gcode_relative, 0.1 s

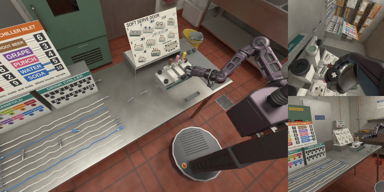R 453 147 1011, 90 8 -43, 2 97 23, 34, tips 13 16 104, 20 63 105, 5 63 105, -8 36 47, -18 35 43. Base. Camera -60 638 1703, 48 -18 -86, -29 -96 4

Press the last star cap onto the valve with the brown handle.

G91 G1 X-10.1 Y13.0 Z-4.6 A-2.9 B-2.9 C3.4 S19.4
